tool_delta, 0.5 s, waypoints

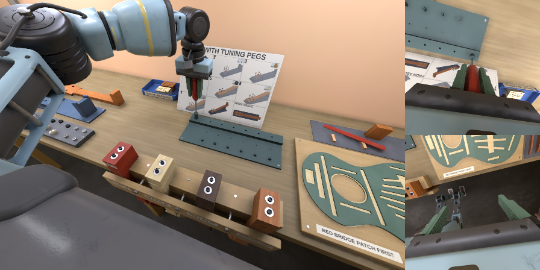R 403 144 -38, 0 100 0, 94 0 -34, 110. L -28 302 478, -1 100 -1, -94 0 34, 26. Base. Head 20 48. Camera 447, 0 74 67, 100 0 0

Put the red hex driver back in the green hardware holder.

R500500500 L500500529500500500474 B500500500 E500500
